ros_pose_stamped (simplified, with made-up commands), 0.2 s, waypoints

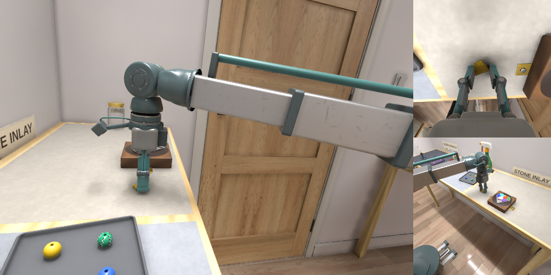R 658 -477 972, 0 0 -100, -22 -97 0, 31. Base. Camera 751 -7 1227, -44 -85 -28, -90 43 12
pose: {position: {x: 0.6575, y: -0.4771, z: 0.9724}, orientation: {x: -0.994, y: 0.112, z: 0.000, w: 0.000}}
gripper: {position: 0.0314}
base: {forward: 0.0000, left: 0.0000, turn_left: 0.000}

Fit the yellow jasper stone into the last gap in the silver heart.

pose: {position: {x: 0.6532, y: -0.4862, z: 0.9929}, orientation: {x: -0.988, y: 0.151, z: 0.000, w: 0.000}}
gripper: {position: 0.0256}
base: {forward: -0.0001, left: 0.0000, turn_left: 0.000}
